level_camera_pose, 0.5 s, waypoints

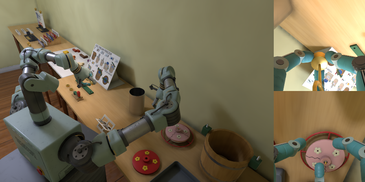R 168 696 852, -1 100 0, 94 1 35, 50, tips 0 -33 147, 29 17 147, -28 17 147. L -276 610 1000, 36 82 45, -78 53 -34, 23, tips 0 19 146, 16 -10 146, -17 -10 146. Base. Camera 869, 1 56 83, 100 -2 0
R542674463499600500594501535050t500500500i500500500m500500500 L431653500536582545422553466023t500500500i500500500m500500500 B500500500

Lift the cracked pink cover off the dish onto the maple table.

R570691445500600500600500490050 L431652500535582545422553466008t500496498i493503497m506502498
